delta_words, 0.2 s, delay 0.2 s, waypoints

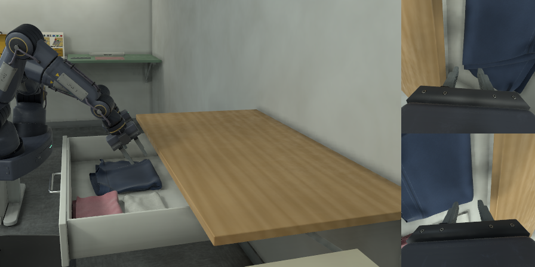R -212 504 1402, 50 85 16, 82 -52 25, 45. L -266 504 1576, 49 86 15, -82 51 -26, 45. Base. Camera 1354, 1 28 96, 100 -3 0

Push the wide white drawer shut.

R left 44 up 62 near 33 tipnear 1 tipleft 2 L left 42 up 65 away 4 tipnear 1 tipleft 3 B500499500
